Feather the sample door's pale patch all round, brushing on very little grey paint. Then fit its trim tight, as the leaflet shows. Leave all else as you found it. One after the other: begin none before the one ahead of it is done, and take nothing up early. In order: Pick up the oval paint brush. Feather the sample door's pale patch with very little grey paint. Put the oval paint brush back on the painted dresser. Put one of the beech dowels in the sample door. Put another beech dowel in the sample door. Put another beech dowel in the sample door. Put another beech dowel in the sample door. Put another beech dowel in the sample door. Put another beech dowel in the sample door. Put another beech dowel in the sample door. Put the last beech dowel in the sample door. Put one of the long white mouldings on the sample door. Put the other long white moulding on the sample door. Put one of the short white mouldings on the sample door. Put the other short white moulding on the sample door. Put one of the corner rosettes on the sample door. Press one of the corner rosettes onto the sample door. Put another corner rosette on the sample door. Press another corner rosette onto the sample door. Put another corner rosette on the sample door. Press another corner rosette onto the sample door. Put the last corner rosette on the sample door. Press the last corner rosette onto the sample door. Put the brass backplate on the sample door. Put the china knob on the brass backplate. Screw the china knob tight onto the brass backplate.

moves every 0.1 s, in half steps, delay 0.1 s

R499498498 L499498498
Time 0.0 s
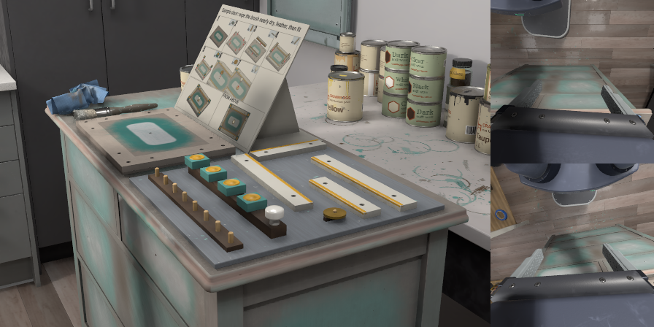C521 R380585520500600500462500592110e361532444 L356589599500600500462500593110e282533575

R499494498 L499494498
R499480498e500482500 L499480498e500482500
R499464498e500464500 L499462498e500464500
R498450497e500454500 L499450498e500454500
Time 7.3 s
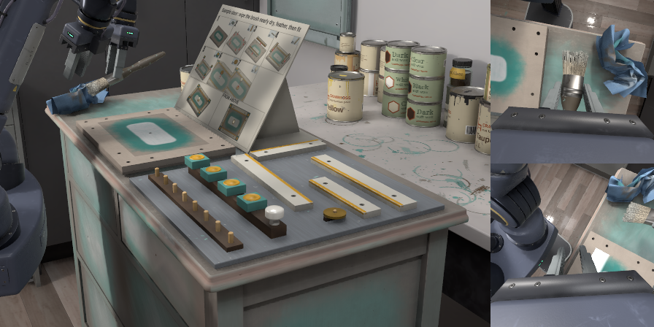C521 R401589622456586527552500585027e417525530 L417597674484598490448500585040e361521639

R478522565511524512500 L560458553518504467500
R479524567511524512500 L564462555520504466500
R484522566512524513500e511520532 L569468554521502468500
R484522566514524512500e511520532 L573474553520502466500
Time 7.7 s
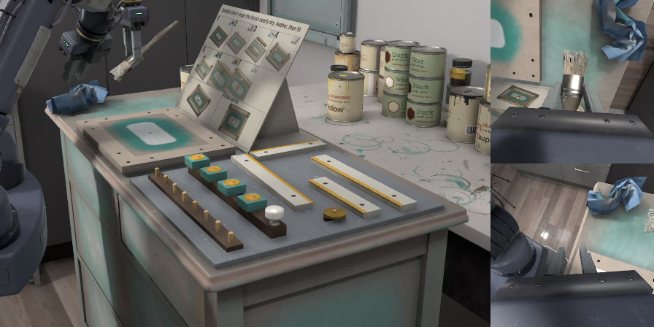C521 R397594636454579540566501575027e418528538 L430589686507600504450500586040e362521639

R484524566513526511500e506520533 L575480552520502466500
R482522564513524508500 L572482552518502467500
R485522565514524509500 L572482552518502467500
R486522567516524508500 L574482551520504466500
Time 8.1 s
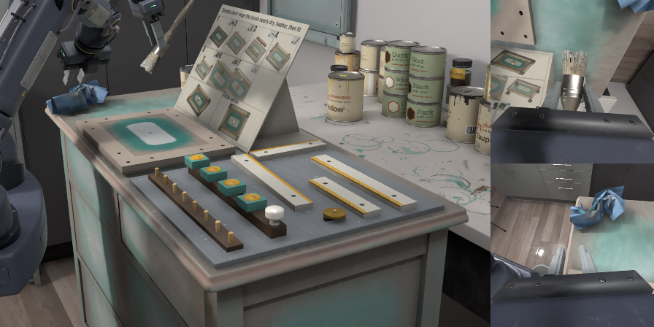C521 R394599651457572555579500562027e419532545 L446585697530594517451500587040e365523642

R486524567516524508500 L576482551520504466500
R487522561515524507500 L570484548519502464500
R490518554515524507500 L561486540519502464500
R493512542515526507500 L547488530519502464500
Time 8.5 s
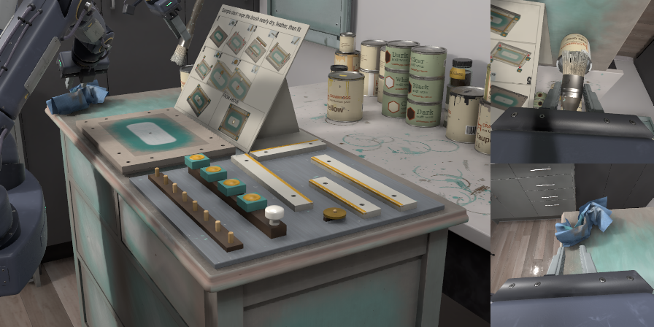C521 R392604665463563569588500547027e417537553 L461582709552581528453500588040e369525645

R496506528516524505500 L533492518517504465500
R496502515512518503500 L518494512513502473500
R499498506507510503500 L505496504508500487500
R499498498
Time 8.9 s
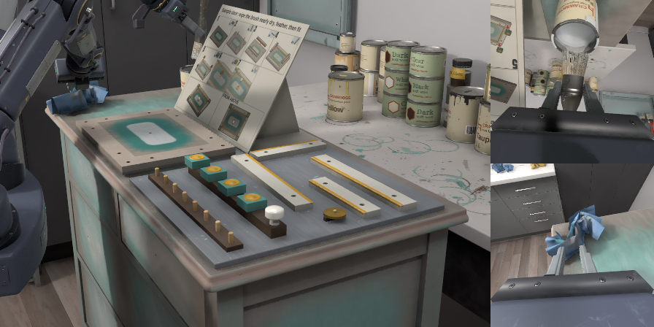C521 R391606671472555579594500533027e417538555 L468580713568565535454500589040e367525646

hold
hold
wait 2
R495496496 L496496495
L495496494
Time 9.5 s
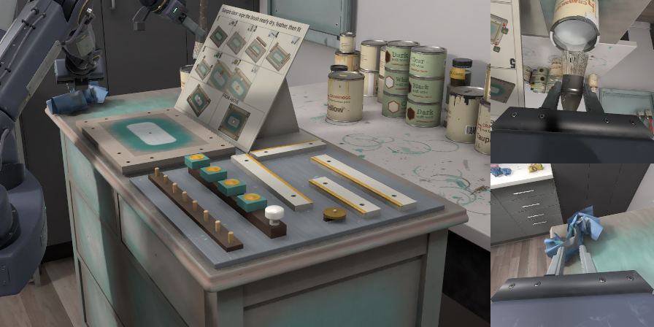C521 R391606671472555579595500533027e417538555 L468580713568564535454500589040e366525646

hold
hold
hold
R489504513 L500504497
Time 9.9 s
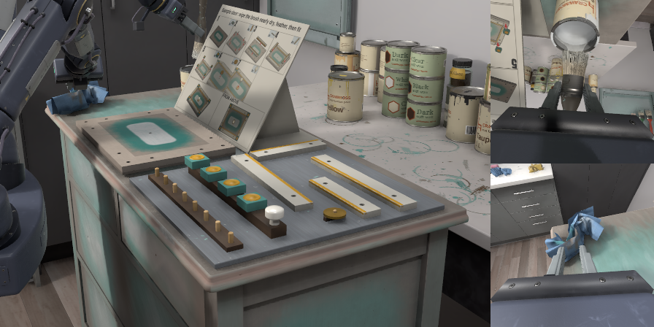C521 R391605671472555579595500533027e417538555 L467580713568564535454500589040e366525646

R479510530 L500514497
R473522542 L499524498
R474530543 L499532498
R482544530 L500538497
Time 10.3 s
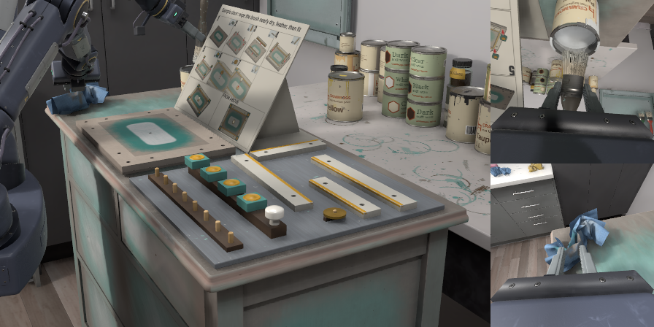C521 R386610679472555579594501533027e413543563 L468585713568564535454500589040e367526647

R492552513 L500538497
R497552500502500499500 L499534496
R498542497 L498526497
R498530497 L498518497
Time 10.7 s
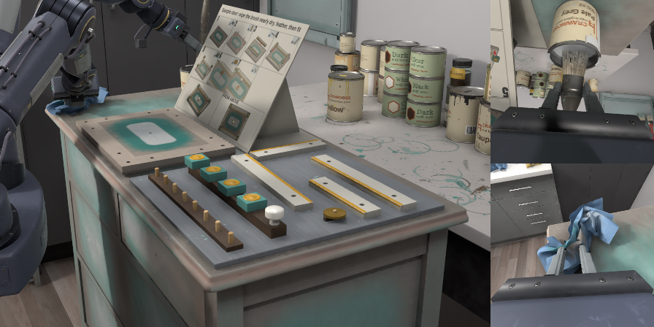C521 R385621681473554579595500533027e415550567 L468593713568564535454500589040e368527649

R498518497 L499510498
R500508497
hold
hold
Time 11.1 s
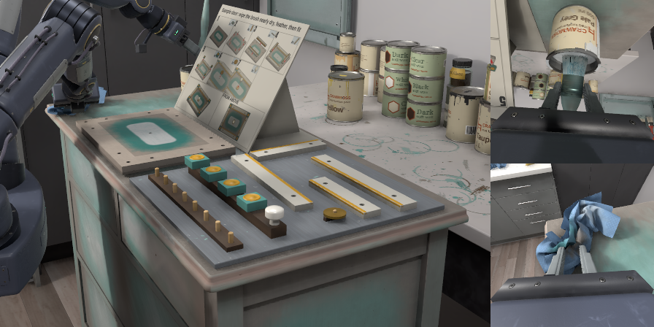C521 R385623681473554580595500533026e417552568 L468595713568564535454500589040e369528649

hold
hold
hold
hold
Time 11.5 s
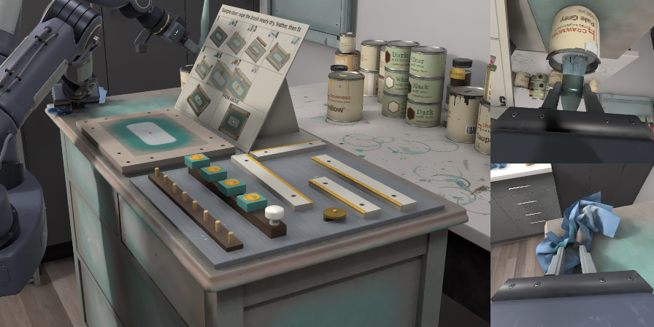C521 R385623681473554580594500533026e417552568 L468595713568564535454500589040e369528649

hold
L499476496
L498452497
L492426496498500501500
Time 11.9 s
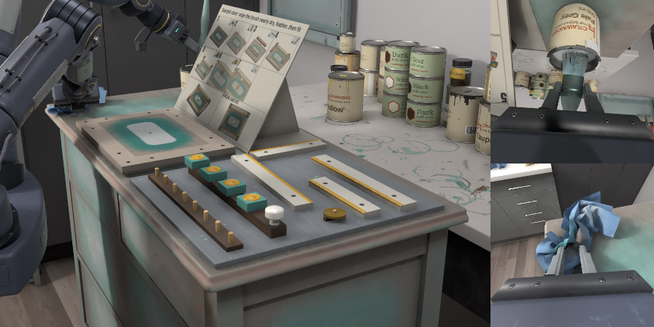C521 R385623681473554580594500533026e417552568 L468590713568564535454500589040e368527648

L479418495496500505500
L444436491492500516500
L406470486489500525500
L385496484485500531500
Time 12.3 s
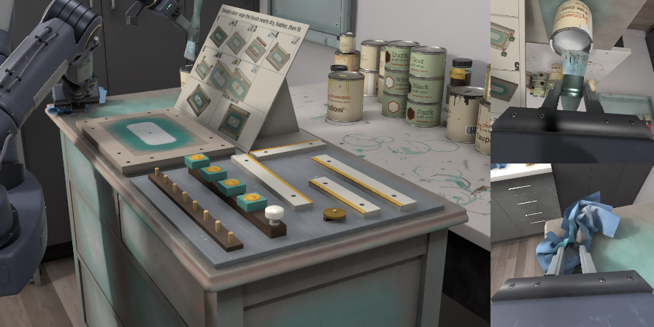C521 R385623681473554580594500533026e417552568 L457578711561573531454500589040e362523643

L382514484485500531500
L379522483483500532500
L378522482483500532500
L378522482483500532500
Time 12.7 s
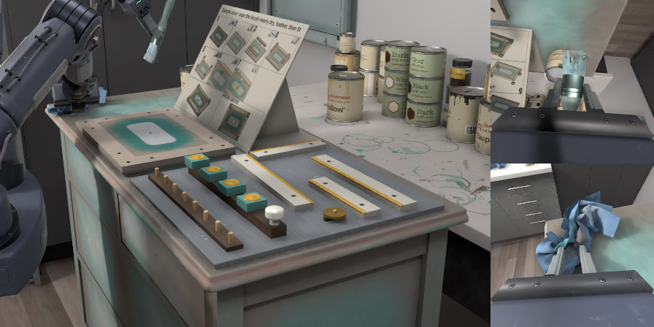C521 R385623681473554580595500533026e417552568 L432582708543588522454500589040e354520638

L378522482483500532500
L377526483485500533500
L387532483485500531500
L412558487488500521500
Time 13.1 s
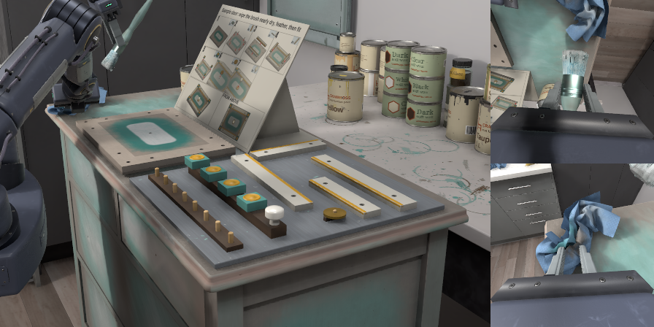C521 R385623681473554580595500533027e417552568 L408588705522597511454500589040e349519635

L440582492494500512500
L468586493
L489574495
L498566497
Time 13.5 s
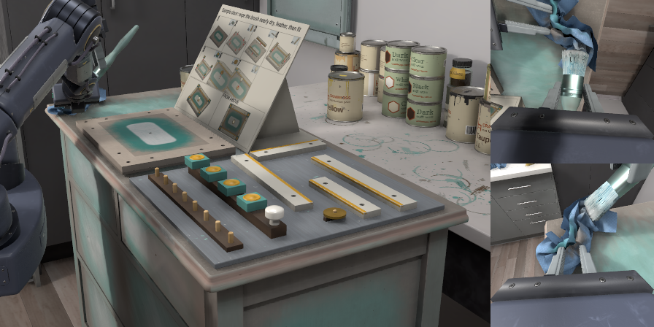C521 R385623681473554580595500533027e417552568 L400605704517598509454500589040e351519637

L497560500
L488534518
L478514528
L472500496
